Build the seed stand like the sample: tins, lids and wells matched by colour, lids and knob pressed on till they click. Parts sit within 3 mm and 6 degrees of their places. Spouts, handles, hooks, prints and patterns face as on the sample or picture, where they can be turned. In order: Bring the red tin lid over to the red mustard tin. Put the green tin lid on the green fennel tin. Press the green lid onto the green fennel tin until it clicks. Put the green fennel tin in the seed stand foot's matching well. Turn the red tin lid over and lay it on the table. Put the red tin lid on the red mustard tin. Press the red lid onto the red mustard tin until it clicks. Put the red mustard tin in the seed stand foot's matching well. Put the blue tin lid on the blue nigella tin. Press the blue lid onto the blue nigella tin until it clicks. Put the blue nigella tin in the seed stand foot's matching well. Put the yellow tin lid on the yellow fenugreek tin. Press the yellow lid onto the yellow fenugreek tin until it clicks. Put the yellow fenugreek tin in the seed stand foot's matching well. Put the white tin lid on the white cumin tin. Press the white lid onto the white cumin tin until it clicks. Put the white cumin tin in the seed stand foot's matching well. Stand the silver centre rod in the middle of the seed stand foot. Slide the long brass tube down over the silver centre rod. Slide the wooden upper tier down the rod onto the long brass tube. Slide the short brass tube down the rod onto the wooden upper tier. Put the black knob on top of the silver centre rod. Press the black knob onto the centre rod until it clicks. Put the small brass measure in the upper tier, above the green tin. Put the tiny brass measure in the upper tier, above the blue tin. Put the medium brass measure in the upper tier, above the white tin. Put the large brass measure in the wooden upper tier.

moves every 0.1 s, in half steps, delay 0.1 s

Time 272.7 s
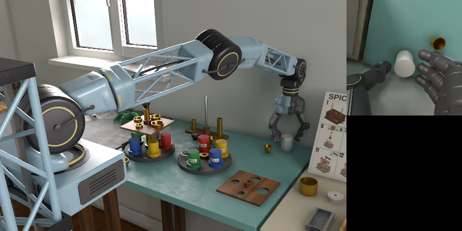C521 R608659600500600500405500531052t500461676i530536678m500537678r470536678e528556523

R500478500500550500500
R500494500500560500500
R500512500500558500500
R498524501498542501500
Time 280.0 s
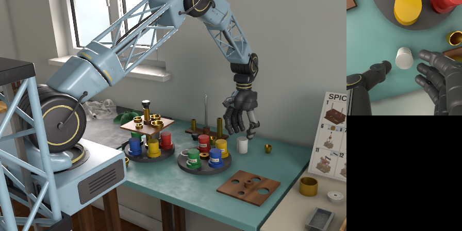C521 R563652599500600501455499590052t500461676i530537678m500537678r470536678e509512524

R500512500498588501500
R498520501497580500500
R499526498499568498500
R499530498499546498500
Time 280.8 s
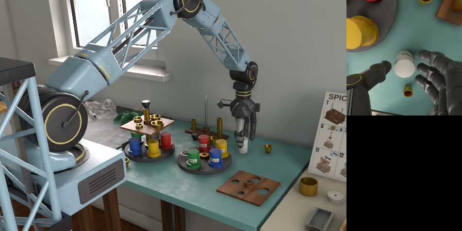C521 R563660599500600500538500592052t500461676i530537678m500537678r470537678e502516534

hold
Rt500502500i500499500m500498500r500499500
R497498500t500506500i500495500m500495500r500495500
Rt500509500i500492500m500491500r500492500
R500500500t500506500i500490500m500495500r500490500
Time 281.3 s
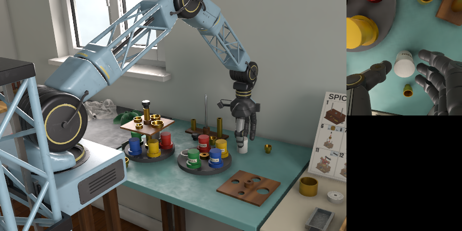C521 R562660599500600500538500593047t500464676i530534678m500534678r470534678e502516534

Rt500506500i500496500m500495500r500496500
R500500500t500501499i500496500m500500499r500496500
R497488500t500513496i500496499m500493498r500496499
R497474500500498500500t500524491i500490497m500486496r500490497
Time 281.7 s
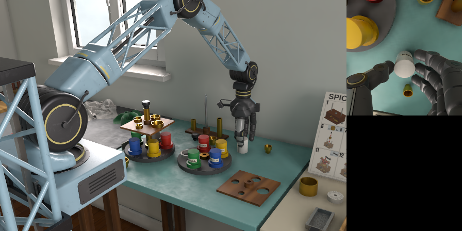C521 R563660599500600500538500593040t500468676i530528678m500531678r470528678e502516534

R490450497500490500500t500529488i500488496m500482495r500488496
R478432495500478500500t500522492i500492497r500492497
R457422491500460500500t500513496i500497500m500479495r500497500
R440424489500444500500t500509498i500502501m500480496r500501501
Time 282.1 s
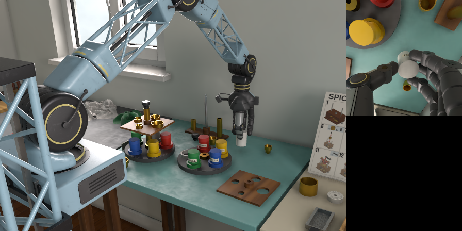C521 R560651599500600500531500595036t500478673i530517675m500538679r470517674e500509531

R428434486500430500500t500507498m500481496r500502501
R421448484500422500500t500505499i500503501m500483497r500503501
R417462482501420502500t500504499i500504501m500484497r500504501
R417474482500420503500t500502500m500485497r500504501
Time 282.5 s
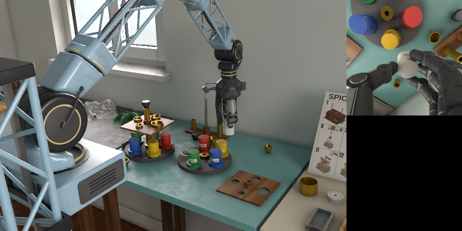C521 R546637596501600501485499599037t500476674i530519675m500537679r470518675e494494522

R417486482500420503500i500503501m500487497r500504501
R417496482498420501500t500503499i500503501
R417506482500420503500m500487497
R418514483500420503500t500504499m500486497
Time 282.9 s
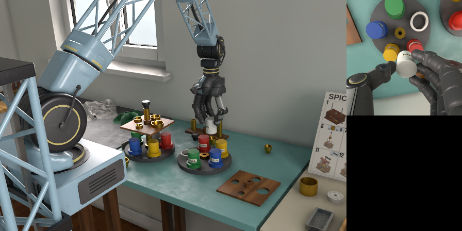C521 R529634592500600501433499574038t500473676i530522677m500534679r470523677e492486515

R421528484500422503500t500506498i500499500
R425538486501428502500t500509498r500499500
R438548486500442503500m500487497
R454550490500458503500i500499500
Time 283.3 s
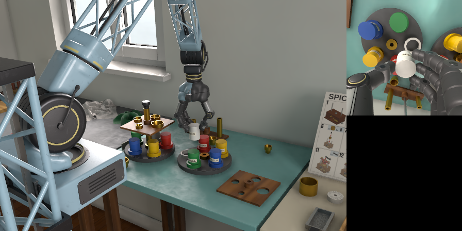C521 R513639589499600501404499528038t500471676i530523677m500532679r470523677e493485512

R475544494500476500500
R488534497500488500500t500507498m500489497
R497516500t500506498i500501500r500501500
hold
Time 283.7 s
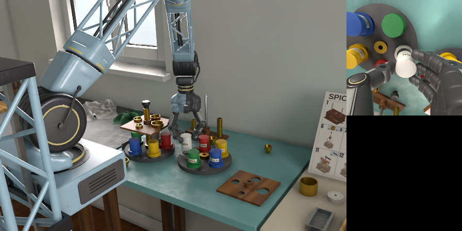C521 R506648587498600500400498507038t500472676i530522677m500533679r470522677e495489516

R500500500t500505499m500490498
Rm500488497
Rt500507498m500487497
hold
